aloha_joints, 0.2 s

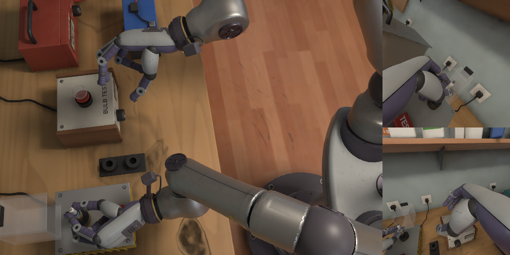R joints -13 25 77 156 -19 -128, 660 -66 294, 41 56 -72, 90 -37 22, 52, tips 16 17 137, 26 86 138, 6 85 138, -11 31 88. L joints -18 45 84 55 -51 19, 748 164 149, 92 -30 -27, -32 -94 -6, 7, tips 17 -39 137, 23 -62 138, 5 -62 137, -11 -28 71. Camera 488 310 988, 3 -39 -92, -100 -7 -1
[-0.306, 0.791, 1.464, 0.958, -0.888, 0.337, 0.06, 0.017, -0.039, 0.137, 0.023, -0.062, 0.138, 0.005, -0.062, 0.137, -0.011, -0.028, 0.071, -0.224, 0.433, 1.345, 2.724, -0.339, -2.237, 0.49, 0.016, 0.017, 0.137, 0.026, 0.086, 0.138, 0.006, 0.085, 0.138, -0.011, 0.031, 0.088]

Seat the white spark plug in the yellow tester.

[-0.304, 0.799, 1.469, 0.948, -0.895, 0.351, 0.00, 0.018, -0.049, 0.134, 0.022, -0.055, 0.136, 0.005, -0.058, 0.136, -0.011, -0.028, 0.071, -0.224, 0.433, 1.344, 2.725, -0.339, -2.237, 0.49, 0.017, 0.017, 0.137, 0.026, 0.086, 0.138, 0.005, 0.085, 0.138, -0.011, 0.031, 0.088]
